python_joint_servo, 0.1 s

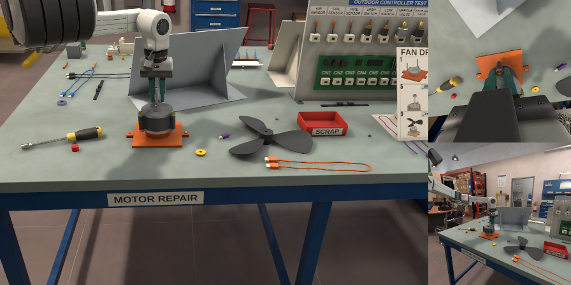R joints -42 72 91 77 -73 -85 -48, 867 -6 990, 0 0 -100, 22 -98 0, 19. Torso joints 566. Base. Camera -205 -300 1479, 86 9 -51, 12 -99 4
arm.servo_j([-0.733, 1.258, 1.583, 1.342, -1.267, -1.489, -0.841])
arm.gripper.move(0.019)
torso.move(0.566)
base.move(0.000, 0.000, 0.000)

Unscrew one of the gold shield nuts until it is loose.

arm.servo_j([-0.735, 1.252, 1.586, 1.340, -1.262, -1.484, -0.839])
